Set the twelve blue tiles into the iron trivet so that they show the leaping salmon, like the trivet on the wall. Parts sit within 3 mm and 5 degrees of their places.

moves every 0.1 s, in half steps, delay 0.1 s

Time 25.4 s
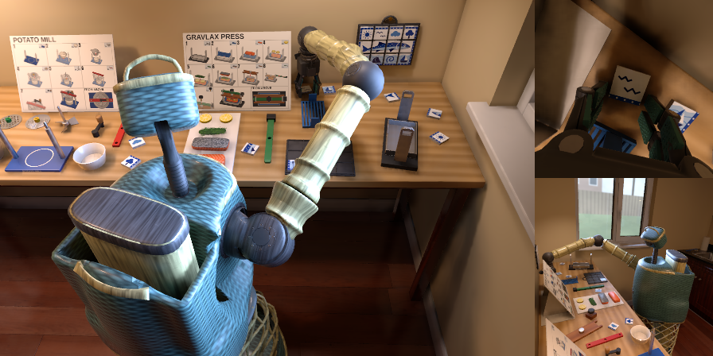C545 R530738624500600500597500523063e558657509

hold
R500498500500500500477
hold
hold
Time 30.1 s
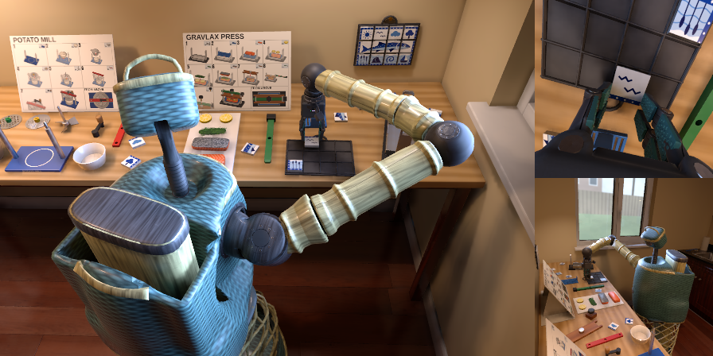C545 R528733545500600500400500508049e604669453

R498512500
R498506500
R500502500
R500502500
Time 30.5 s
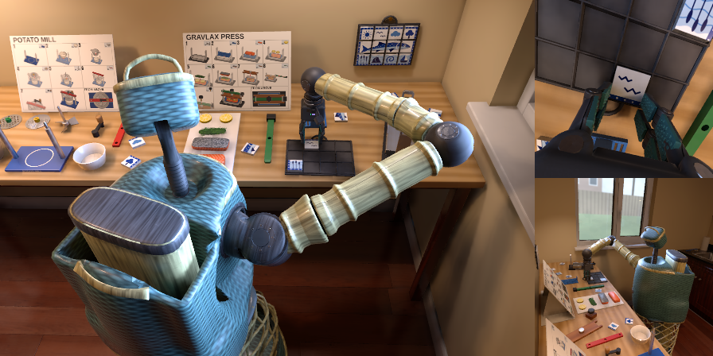C545 R528735545500600500400500508049e604669453

hold
hold
R500500500
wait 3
R498500500500500500513
hold
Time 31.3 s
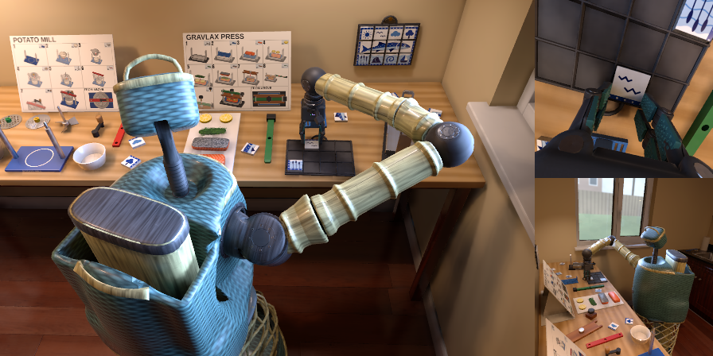C545 R528735545500600500400500508049e604669453

hold
hold
hold
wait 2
Re505518505
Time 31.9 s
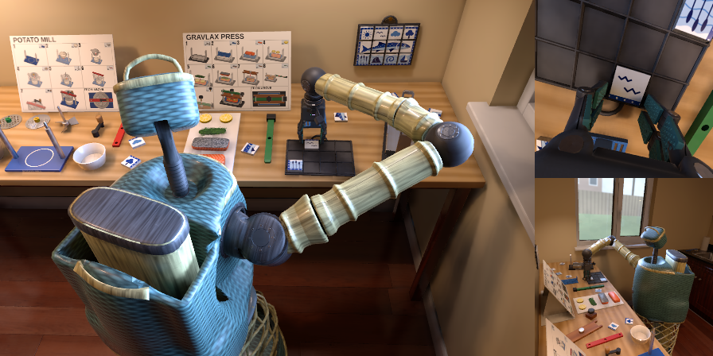C545 R528735545500600500400500508062e604669453

Re509530507
Re509532507
Re507530507
R498492500
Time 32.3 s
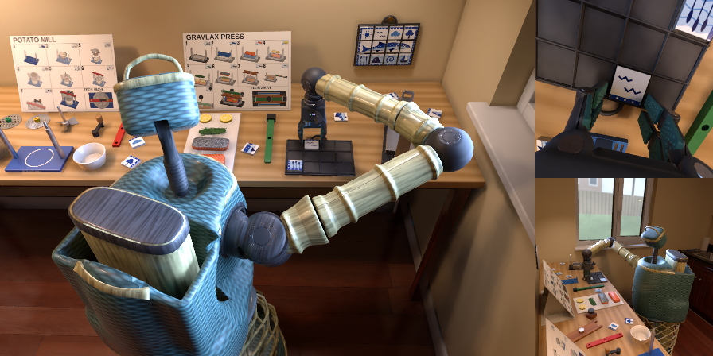C545 R528735545500600500400500508062e606676455

R498478500e496486499
R477462497500502500500
R444450492500506500500
R411456489500508500500
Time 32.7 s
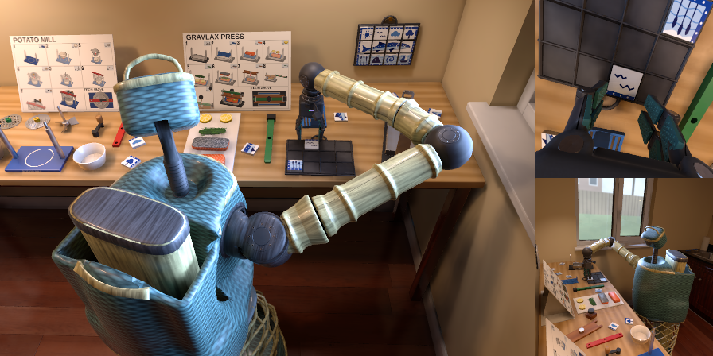C545 R522728545500600500401500510062e604670457

R389472488500510500500e458456557
R381490485498510500500e453460567
R378498483498510500500e448460570
R376498484500510500500e440458571
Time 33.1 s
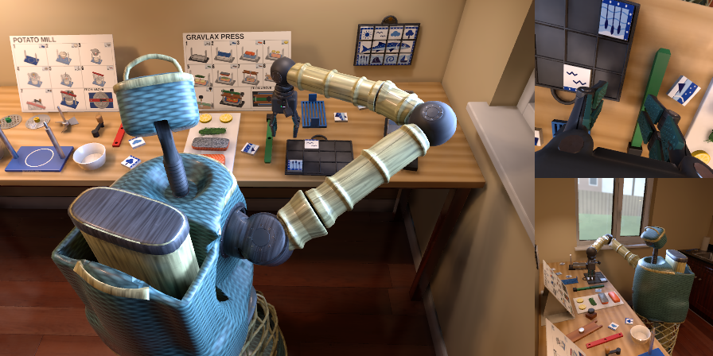C545 R497724542500600500402500518062e593660471

R376500484500510502500e433458570
R376500484500510502500e428458571
R376500484500510502500e421460570
R376500484500510502500e415462569
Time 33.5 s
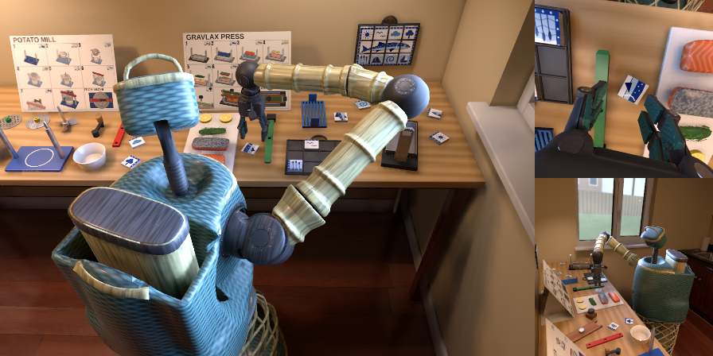C545 R470724538501600500403501525062e577650487

R376500484500510502500e409462566
R378500483500510502500e404464562
R378500483500510502500e399466557
R376500484500510502500e393468554
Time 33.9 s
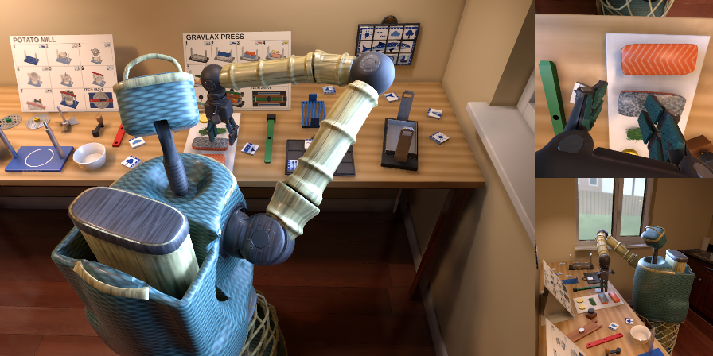C545 R443724535501600500406500533062e555642501

R376500484500510502500e390472548
R377500486500510502500e389474542
R376500484500510502500e384476537
R378500483500510502500e383480531
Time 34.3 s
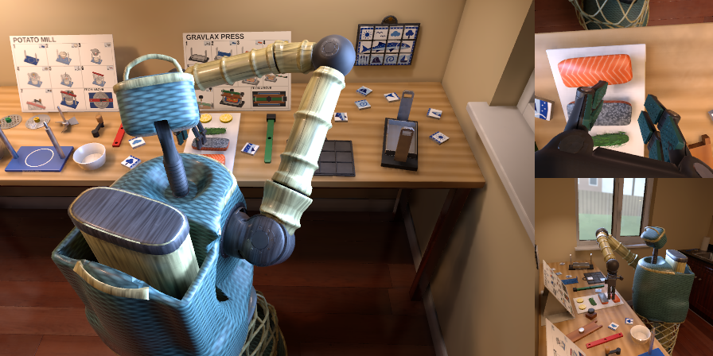C545 R416724532501600500408501540062e530635511

R378500483500510502500e383484527
R377500486500510502500e382486521
R377500486500510502500e383490515
R378502483500510502500e382496511
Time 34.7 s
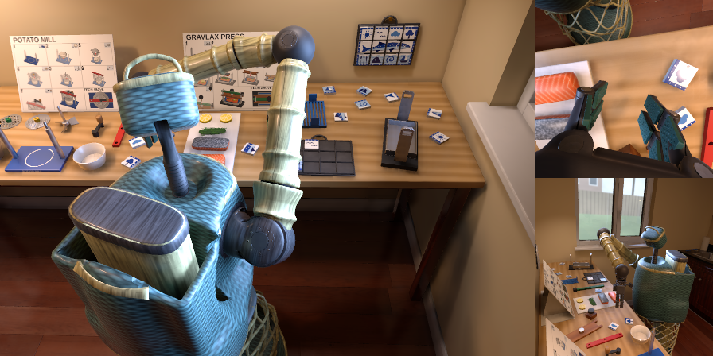C545 R389724528501600500412501547062e503632516

R381504485500510502500e384500507
R397512487500510502500e402504504
R428520490e430508504
R461518496502502502500e460506504
